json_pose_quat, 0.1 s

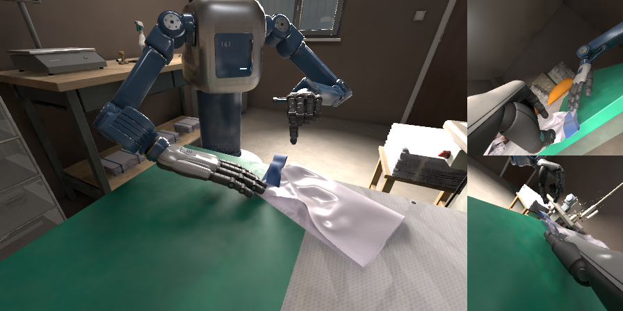R 734 -256 659, 18 15 -97, 19 96 18, 42, tips 79 147 106, 38 203 137, 6 217 145, -25 206 139, -57 174 121. L 647 43 784, 62 -37 -69, -52 46 -72, 16, tips 21 -40 177, 21 -92 178, 9 -62 106, -14 -57 94, -31 -56 84. Camera 1183 -333 1062, -83 27 -49, 31 95 0
{"right": {"position": [0.734, -0.256, 0.659], "rotation": [0.082, 0.105, 0.988, 0.083], "gripper": 0.042, "thumb": [0.079, 0.147, 0.106], "index": [0.038, 0.203, 0.137], "middle": [0.006, 0.217, 0.145], "ring": [-0.025, 0.206, 0.139], "little": [-0.057, 0.174, 0.121]}, "left": {"position": [0.647, 0.043, 0.784], "rotation": [0.218, -0.400, 0.828, -0.328], "gripper": 0.016, "thumb": [0.021, -0.040, 0.177], "index": [0.021, -0.092, 0.178], "middle": [0.009, -0.062, 0.106], "ring": [-0.014, -0.057, 0.094], "little": [-0.031, -0.056, 0.084]}}

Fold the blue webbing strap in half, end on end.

{"right": {"position": [0.734, -0.258, 0.653], "rotation": [0.078, 0.104, 0.989, 0.065], "gripper": 0.027, "index": [0.038, 0.203, 0.138], "middle": [0.007, 0.209, 0.154], "ring": [-0.025, 0.205, 0.139]}, "left": {"position": [0.633, 0.049, 0.769], "rotation": [0.250, -0.400, 0.801, -0.368], "gripper": 0.017, "index": [0.021, -0.093, 0.178], "ring": [-0.014, -0.057, 0.093], "little": [-0.030, -0.056, 0.084]}}
